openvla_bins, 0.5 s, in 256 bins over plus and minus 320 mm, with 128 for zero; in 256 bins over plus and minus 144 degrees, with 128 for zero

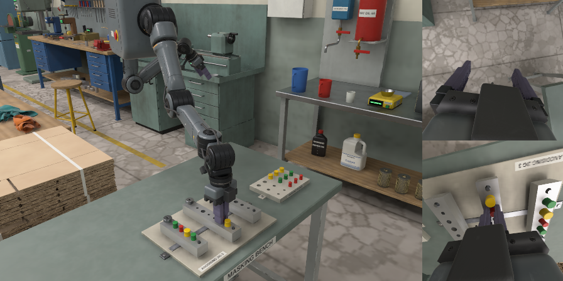R 31 238 1084, 2 93 38, -71 28 -65, 11. L -35 -373 2011, 52 65 55, 44 34 -83, 94. Base. Camera 1526, -2 -92 -39

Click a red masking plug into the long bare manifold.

130 121 120 128 128 128 0 128 128 128 128 128 128 255 128 128 128
